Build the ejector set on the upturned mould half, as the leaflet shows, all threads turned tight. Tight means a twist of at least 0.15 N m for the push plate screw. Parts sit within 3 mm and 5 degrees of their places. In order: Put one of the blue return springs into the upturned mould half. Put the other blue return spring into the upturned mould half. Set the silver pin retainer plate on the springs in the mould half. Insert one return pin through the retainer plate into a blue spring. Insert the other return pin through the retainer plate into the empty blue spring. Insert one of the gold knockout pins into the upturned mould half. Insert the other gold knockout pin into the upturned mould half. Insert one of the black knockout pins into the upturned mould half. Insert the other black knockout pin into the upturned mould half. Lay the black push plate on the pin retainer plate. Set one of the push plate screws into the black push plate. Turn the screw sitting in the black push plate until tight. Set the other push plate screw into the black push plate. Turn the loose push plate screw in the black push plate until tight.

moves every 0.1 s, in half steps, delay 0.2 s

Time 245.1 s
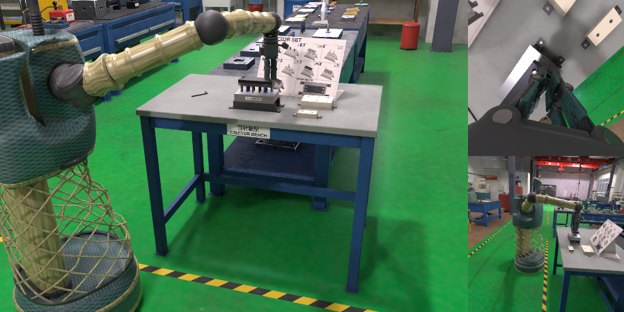C525 R535634752500600500508500400011e478564648

hold
hold
R500500500500500500489
hold
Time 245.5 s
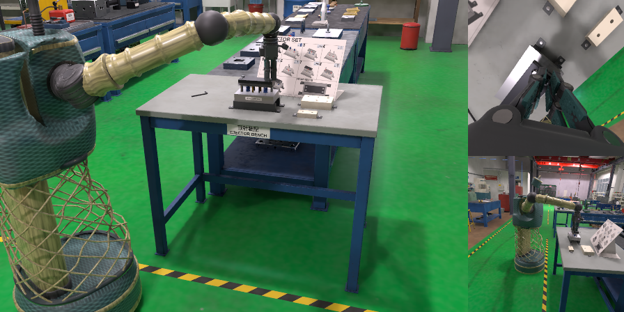C525 R535635752500600500509500400011e478564647

hold
hold
R497498501500504500500
R499498502500518500500
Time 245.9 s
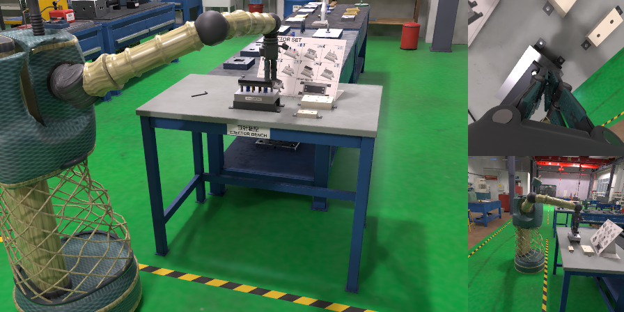C525 R535635752500600500509500400007e478564647

R499498502500534500500
R499498502500540500500
R497498501500538500500
R497498501500528500500
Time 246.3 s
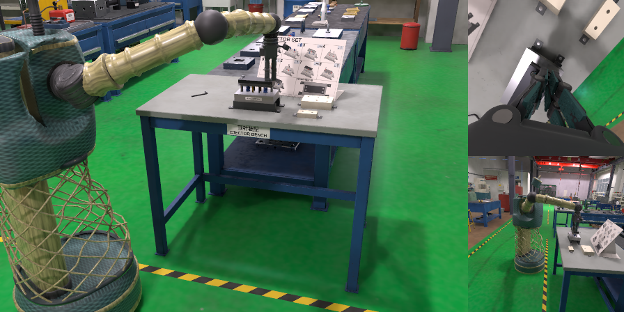C525 R535635752500600500492500400006e478563648

R497498501500518500500
R499498502500514500500
R499498502500514500500
R497498501500514500500
